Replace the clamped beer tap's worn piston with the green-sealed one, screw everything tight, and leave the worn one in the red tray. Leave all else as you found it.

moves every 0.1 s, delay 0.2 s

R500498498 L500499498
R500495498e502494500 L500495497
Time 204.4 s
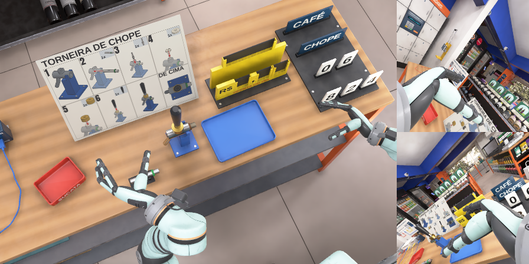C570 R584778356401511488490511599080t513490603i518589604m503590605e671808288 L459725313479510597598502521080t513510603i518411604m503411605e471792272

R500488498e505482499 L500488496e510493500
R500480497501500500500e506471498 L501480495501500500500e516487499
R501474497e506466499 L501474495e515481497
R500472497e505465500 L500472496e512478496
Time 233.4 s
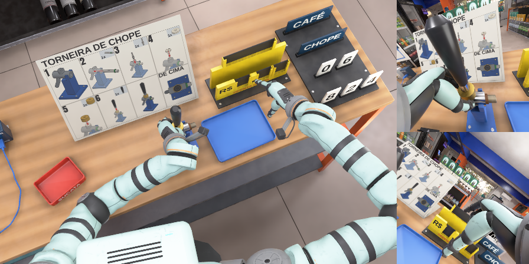C570 R543782375467591524464464586060t513490603i513589604m506537563e604740283 L482806362532589532569501427034t512485604i518436605m503440604e420797304

L497497501499557498500m500496501
L498497501499558498500
L499496502499558498500
L499495503500557498500
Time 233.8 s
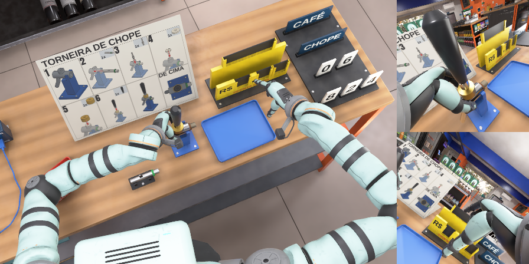C570 R543782375467591524464464586060t513490603i513589604m506537563e605740283 L482807362544590496493499400041t513488604i518435605m503434605e394783310

L500495504500556497500t500499500
L501495504499556497500i499500500e534491515
L502495502500553497500
L502497500500548498500t499499500i500501500m500501500
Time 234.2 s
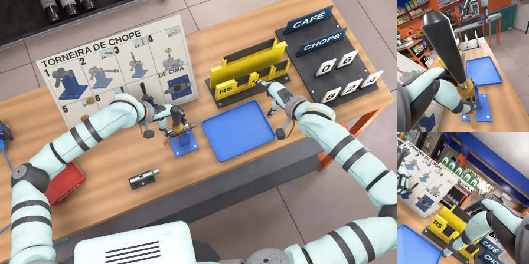C570 R543782375467591524464464586060t513490603i513589604m506537563e605740283 L482806362526589463420498440041t514488604i518434605m503434605e398774316

L502498498500538499500t499493500i500507500m501506501
L502499496500526500500t500491500i500509500m501507501
L500500496500514500500t500495500i500503500m501499501
Lt500493499i500504499m501498501
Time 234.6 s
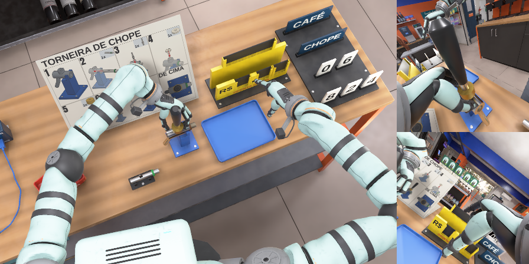C570 R543783375467591524464464586060t513490603i513589604m506537563e605740283 L482805363504588453400501494032t513483605i518437606m503440604e420766321

Lt501490497i500506498m501498500
hold
Lt501489498i500512498m500504500
L498500497500495502500t501491498
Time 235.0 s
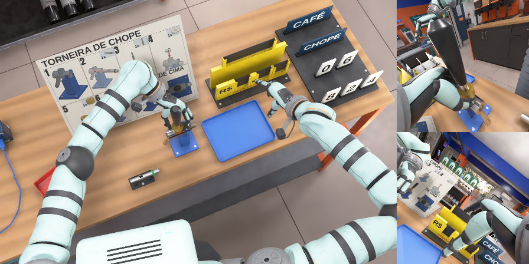C570 R543782375467591524464464586060t513490603i513589604m506537563e605740283 L482806363503588453400502498029t513479604i518436605m503439603e422765321

L497500497500487502500
L495501497500475501500t501489497i499510498m501504500
L494501497500462501500t503488498i499509498m501505500
L493501496500452500500
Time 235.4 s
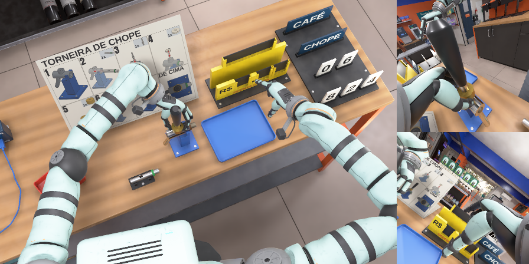C570 R543783375467591524464464586060t513490603i513589604m506537563e605740283 L483805363510589455402500478028t512480604i518439605m503440604e412769320

L493501496500446500500
L495500494500444500500
L497500493501445499500e480509488
L499500493501445498500t500491498i499512498
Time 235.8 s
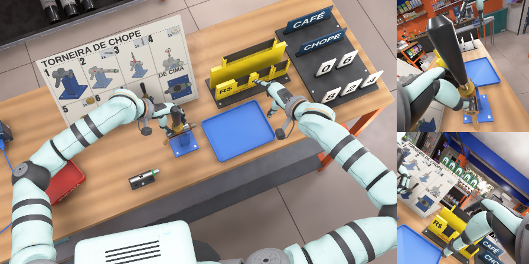C570 R543782375467591524464464586060t513490603i513589604m506537563e605740283 L481806362537589474445498416026t514478604i518437606m504441605e390773314

L500498494501443498500
L500498495502443499500
L501498496502442499500
L502497497502445499500t501488497i499509498m500501499e575543481
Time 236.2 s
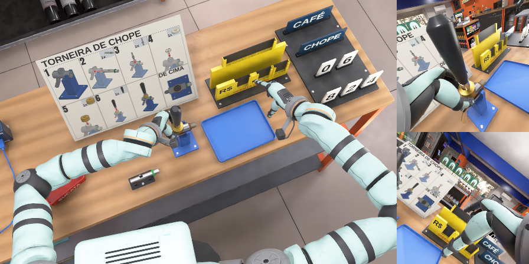C570 R543782375467591524464464586060t513490603i513589604m506537563e605740283 L482806361543589515536499407027t513481605i518440606m504443605e398782312

L502497498502450500500i499507498e584544467
L501498498502460501500t502493499i500502500
L500498498502472501500t502499500i501499500m500501500
L498499499502488500500t502500500i501498500m500499500e525507484
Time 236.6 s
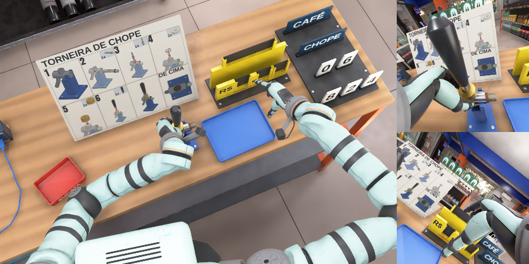C570 R543782375467591524464464586060t513490603i513589604m506537563e605740283 L482806361526589537583499444028t511482604i518441605m504443604e430798301

L497499500502504500500t502501500i500498500m500499500e492501502
L496499501502520499500t502501500i500497500m500498500
L495499502501535499500t501503500i500496500m500497500
L495498501501546499500t501505500i500495500m500494501
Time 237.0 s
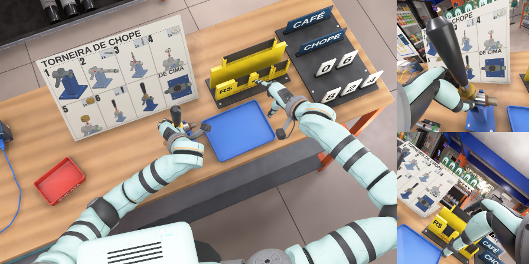C570 R543783375467591524464464586060t513490603i513589604m506537563e604741283 L482806362527589537580501440032t513484605i518438605m504441604e429799300

L496497501500553499500t500504500m500494501
L497497501499556499500t500502500i499498500
L498497501499558498500
L499496502499558497500t500499500
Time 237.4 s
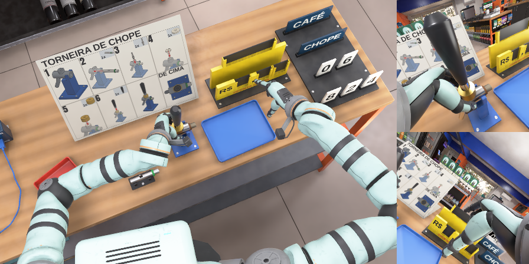C570 R543782375467591524464464586060t513490603i513589604m506537563e605740283 L482807362544590502506500400042t513489605i518433605m504435605e399786309

L499495503500557497500
L499495504500556497500
L500496504500556498500
L502496502500554498500i500501500
